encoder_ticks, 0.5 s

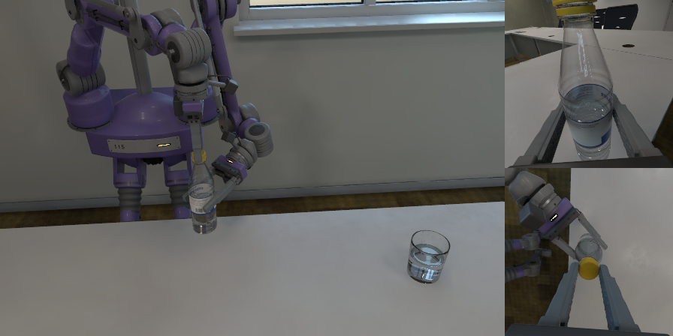R joints -38 37 84 -5 84 129, 471 209 243, 0 0 -100, 100 -1 0, 31. L joints 26 34 157 78 69 89, 482 198 114, 68 -67 -29, -70 -71 0, 58. Torso joints 281. Camera 1373 280 768, -84 5 -54, 7 100 -2
1611,2465,3004,1992,2999,3520,31,2339,2439,3830,2936,2835,3058,58,281

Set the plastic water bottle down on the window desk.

1611,2465,3002,1992,2999,3631,24,2339,2438,3832,2937,2832,3056,55,281
